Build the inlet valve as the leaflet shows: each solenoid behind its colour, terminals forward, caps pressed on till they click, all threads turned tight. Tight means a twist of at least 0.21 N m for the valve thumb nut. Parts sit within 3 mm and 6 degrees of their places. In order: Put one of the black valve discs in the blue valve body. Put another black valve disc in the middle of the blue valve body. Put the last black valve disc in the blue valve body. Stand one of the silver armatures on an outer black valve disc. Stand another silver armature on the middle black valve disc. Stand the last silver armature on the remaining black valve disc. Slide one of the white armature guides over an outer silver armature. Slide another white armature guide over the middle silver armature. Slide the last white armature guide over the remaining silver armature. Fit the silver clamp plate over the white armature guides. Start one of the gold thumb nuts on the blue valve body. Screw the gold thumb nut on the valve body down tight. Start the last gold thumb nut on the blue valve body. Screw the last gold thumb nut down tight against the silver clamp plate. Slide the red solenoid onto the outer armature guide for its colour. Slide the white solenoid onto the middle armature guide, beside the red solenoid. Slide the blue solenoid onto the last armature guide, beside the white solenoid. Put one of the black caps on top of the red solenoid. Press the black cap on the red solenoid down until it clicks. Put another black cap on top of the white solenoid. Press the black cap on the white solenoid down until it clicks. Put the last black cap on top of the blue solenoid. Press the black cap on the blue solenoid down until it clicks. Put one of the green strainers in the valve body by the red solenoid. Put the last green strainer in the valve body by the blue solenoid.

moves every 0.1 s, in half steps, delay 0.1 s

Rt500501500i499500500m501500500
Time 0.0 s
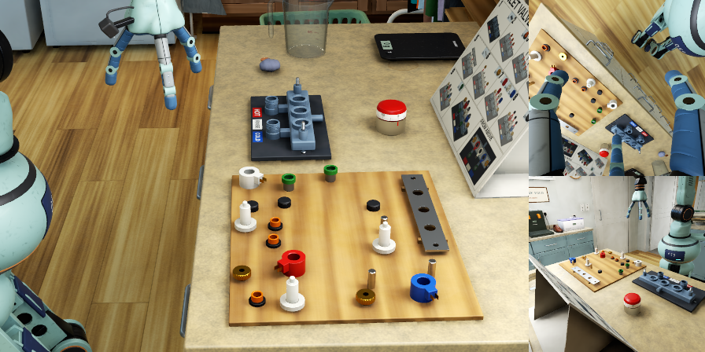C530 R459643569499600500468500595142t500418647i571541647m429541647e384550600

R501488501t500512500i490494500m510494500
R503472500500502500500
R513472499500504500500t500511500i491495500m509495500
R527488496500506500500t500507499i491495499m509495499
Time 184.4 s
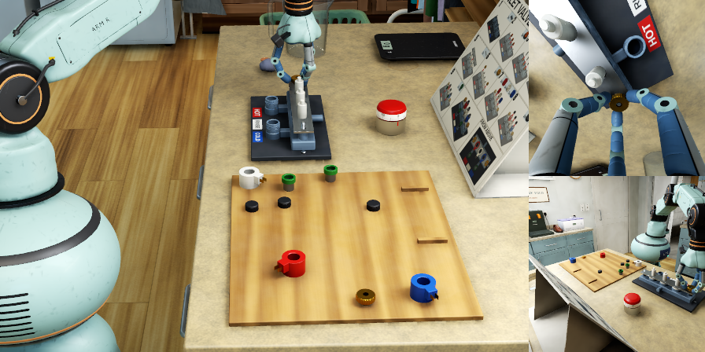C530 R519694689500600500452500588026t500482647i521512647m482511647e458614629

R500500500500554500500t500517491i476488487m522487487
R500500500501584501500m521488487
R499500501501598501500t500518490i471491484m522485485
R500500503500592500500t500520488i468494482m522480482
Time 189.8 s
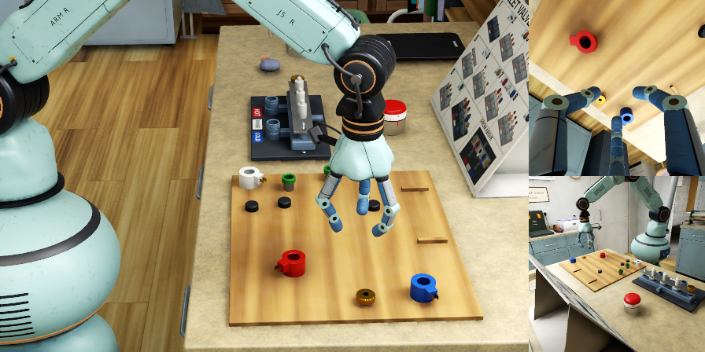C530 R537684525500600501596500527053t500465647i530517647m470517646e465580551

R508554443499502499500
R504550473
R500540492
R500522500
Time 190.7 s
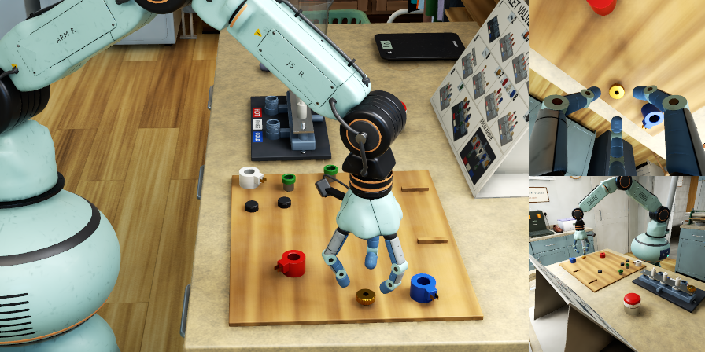C530 R539697511500600500597500525053t500465647i530517647m470517646e471590542

hold
R500514500t500506500i495498500m504498500
R500528500
R500534500t500506500i495497500m504498500
R499534501t500506500i495497500m504498500
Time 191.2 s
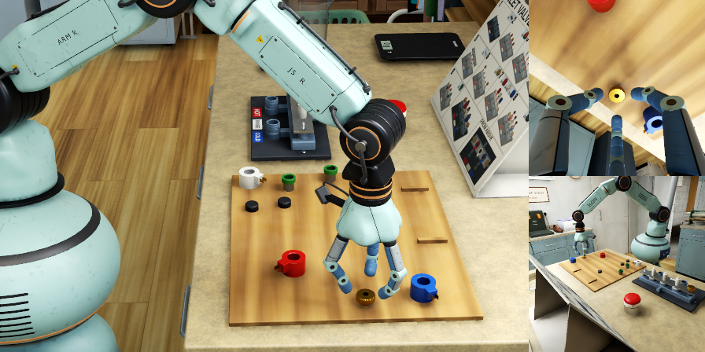C530 R539701511500600500597500525045t500470647i526516647m473516646e472591542

R499528501t500506500i495497500m504498500
R500516500t500506500i495497500m504498500
R500508500t500506500i495497500m504498500
R500504500499500501500t500506500i495497500m504497500
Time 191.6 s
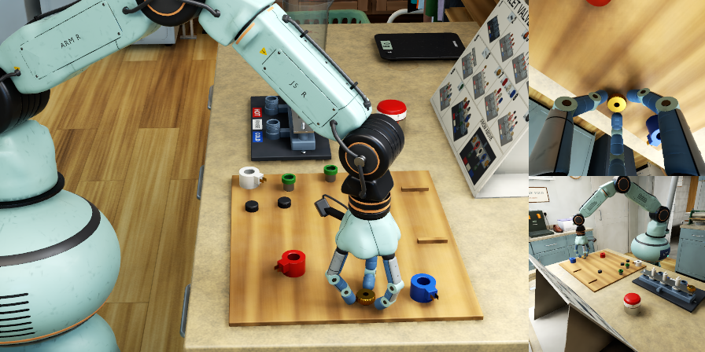C530 R539706511500600500597500526033t500477647i521512647m477514646e473594541

Rt500506500i495497500m504497500
Rt500501500i495497500m504497500
Ri499499499m504498500
Rt500506497i493496496m506497497
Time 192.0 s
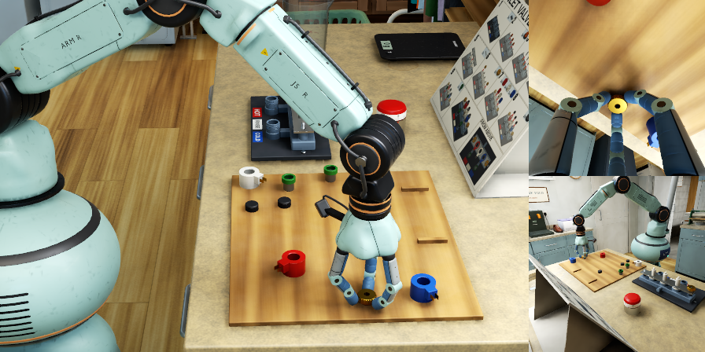C530 R539706511500600500597500526026t500480647i518510648m480511647e474594541

R500498500t500512495i487493493m511494494
R500486500t500516493i482490490m516491491
R500472500
R499460499t500509496i489492494m511494495
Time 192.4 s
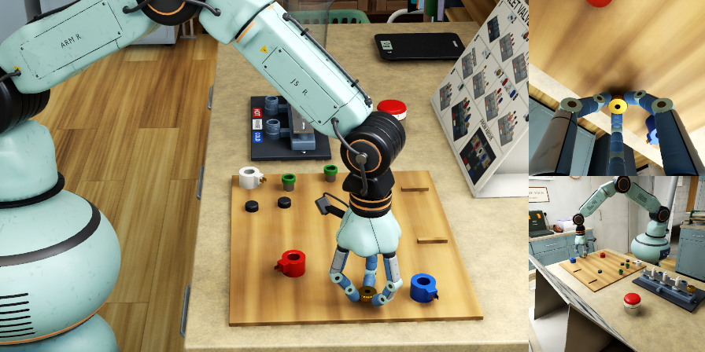C530 R539704511500600500597501526023t500483646i516510646m481511646e473593542

R500452500
R500456500
R500468500
R500482500
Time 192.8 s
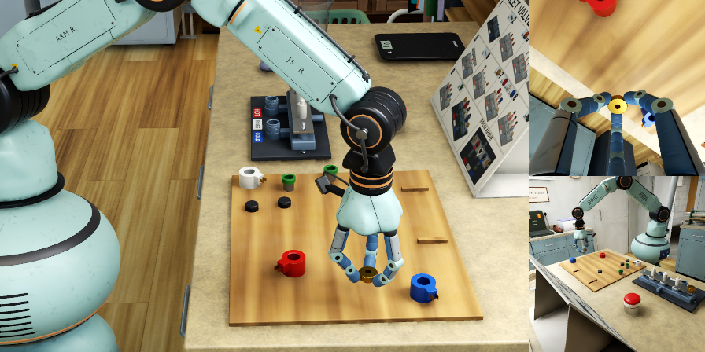C530 R539695511500600500597500525023t500482647i517510646m481511646e470589542

hold
hold
hold
B502500500
B508500500
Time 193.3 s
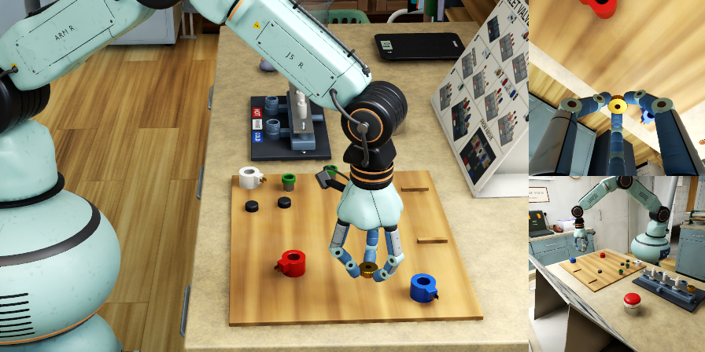C530 R539694511500600500597501525023t500482647i517510646m481511646e470588543

B516500500
B525500500
B534500500
B541500500
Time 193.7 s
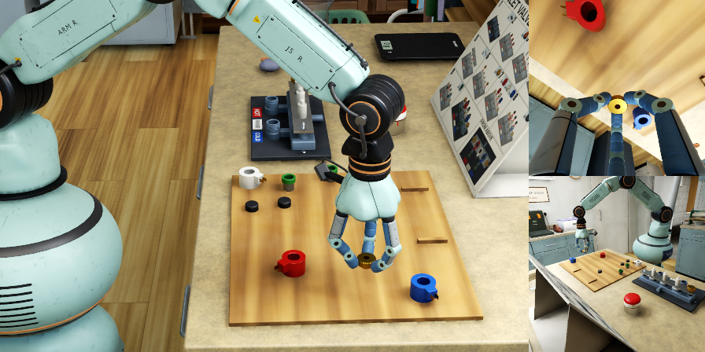C530 R539694519499600500597500525023t500482647i517510646m481511646e470588549

B548500500
B553500499
B559500499
B562500500
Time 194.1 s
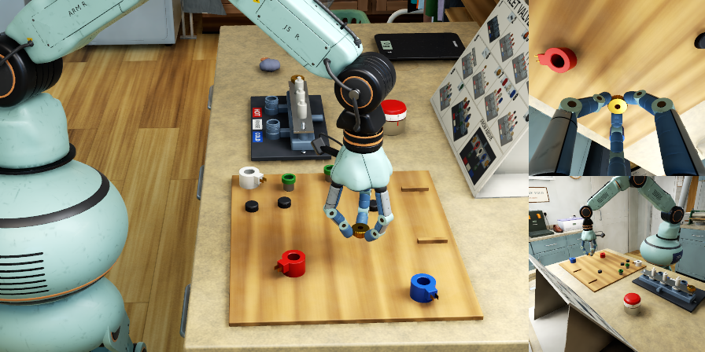C530 R538694541499600500597501525023t500482647i517510646m481511646e469588570

B565500500
B567500500
B569500500
B569500500
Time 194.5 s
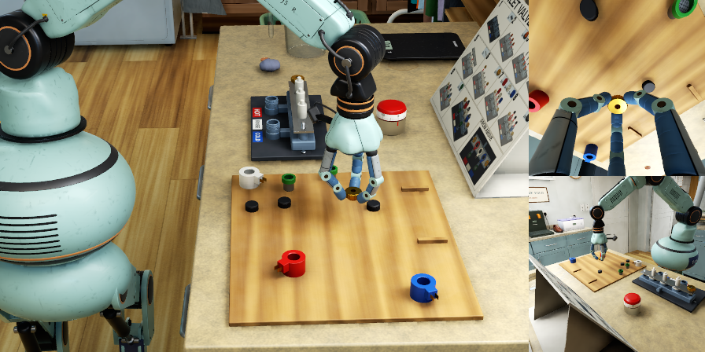C530 R538694570499600500597501525023t500482647i517510646m481511646e469588598

Ri489491495 B569500499
B566500499
B562500500
B557500500
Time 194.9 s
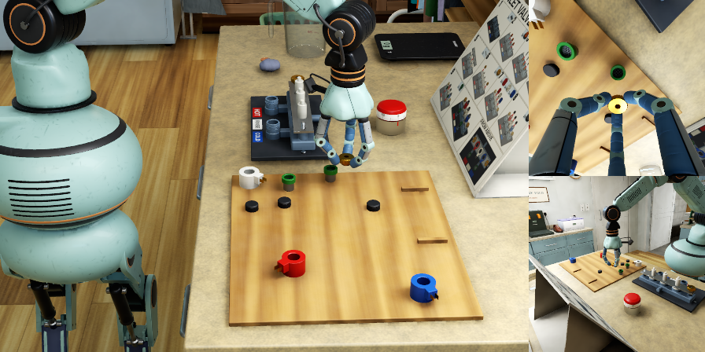C530 R537694600500600500597501525023t500482647i517510647m481511646e468588628

B551500500
B546500500
B539500500
B532500499
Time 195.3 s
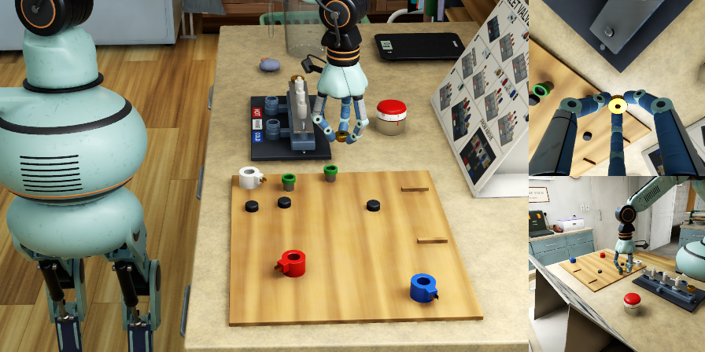C530 R537694622499600500597501525023t500482647i517510647m481511646e468588651

B523500500
B515500500
hold
hold
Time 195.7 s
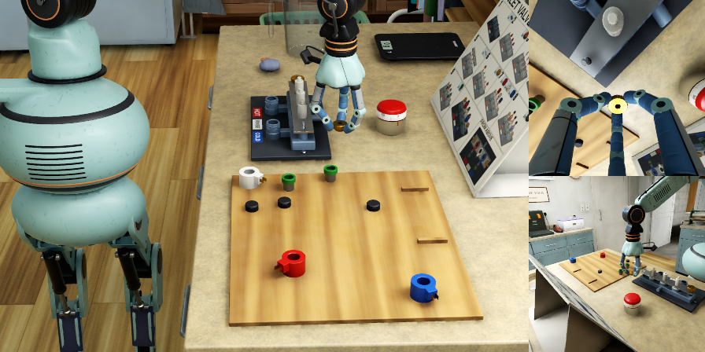C530 R537694631500600500597501525023t500482647i517510647m481511646e468588662

hold
hold
hold
R489488503
